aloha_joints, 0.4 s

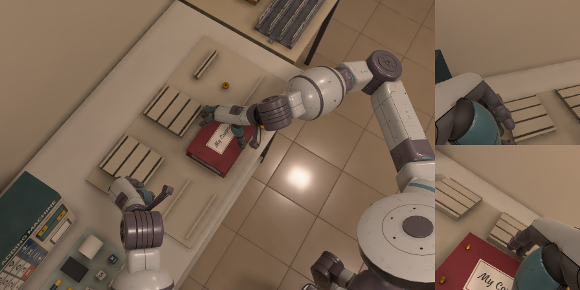R joints 119 46 -72 122 57 -85 65, 718 -79 87, 3 4 -100, 99 14 4, 119, tips 24 -15 152, 34 132 153, 9 132 154. L joints 118 66 -58 112 83 -76 64, 739 260 207, -2 -46 -89, -99 -14 9, 17, tips 21 -39 153, 30 -76 155, 6 -76 155. Torso joints 281. Base. Camera 413 494 1386, 20 -37 -91, -76 -64 9
[2.060, 1.147, -1.019, 1.960, 1.441, -1.323, 1.125, 0.14, 0.021, -0.039, 0.153, 0.030, -0.076, 0.155, 0.006, -0.076, 0.155, 2.070, 0.801, -1.263, 2.122, 0.997, -1.485, 1.135, 1.00, 0.024, -0.015, 0.152, 0.034, 0.132, 0.153, 0.009, 0.132, 0.154, 0.281, 0.000, 0.000, 0.000]

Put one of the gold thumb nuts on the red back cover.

[2.063, 1.146, -1.018, 1.962, 1.441, -1.326, 1.127, 0.14, 0.021, -0.039, 0.153, 0.030, -0.076, 0.155, 0.006, -0.076, 0.155, 2.079, 0.838, -1.269, 2.142, 1.016, -1.459, 1.114, 1.00, 0.021, -0.011, 0.153, 0.033, 0.124, 0.154, 0.009, 0.128, 0.155, 0.280, 0.000, 0.000, 0.000]
